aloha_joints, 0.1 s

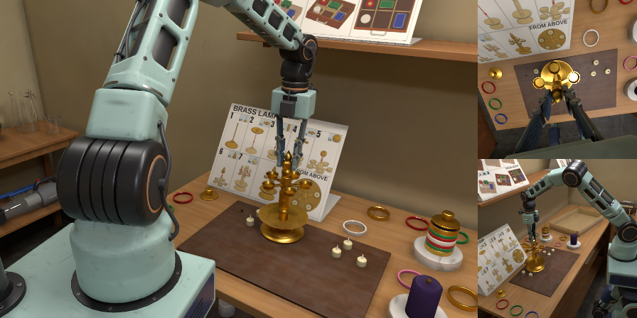R joints -12 40 -34 87 25 60 158, 567 -105 231, -1 1 -100, -11 -99 0, 27. Torso joints 410. Base. Camera -314 -284 624, 86 31 -41, 35 -94 2
[-0.203, 0.706, -0.590, 1.526, 0.432, 1.053, 2.754, 0.19, 0.410, 0.000, 0.000, 0.000]

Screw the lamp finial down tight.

[-0.227, 0.716, -0.628, 1.531, 0.465, 1.055, 2.910, 0.27, 0.410, 0.000, 0.000, 0.000]
